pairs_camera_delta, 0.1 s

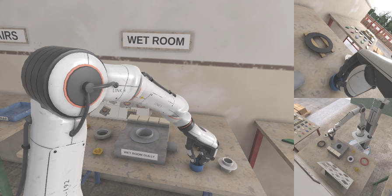R 220 266 735, -2 94 34, 99 -3 15, 10, tips 22 50 177, 34 82 178, 9 82 178, -14 57 94, -30 55 85. Base. Camera 548, 3 -94 -35

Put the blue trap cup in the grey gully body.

position x=+0 y=+0 z=+0 grip=-10 thumb thumb_x=+0 thumb_y=+6 thumb_z=+0 index index_x=+0 index_y=-4 index_z=+0 middle middle_x=+0 middle_y=-5 middle_z=+0 ring ring_x=+0 ring_y=+0 ring_z=+0 little little_x=+0 little_y=+0 little_z=+0
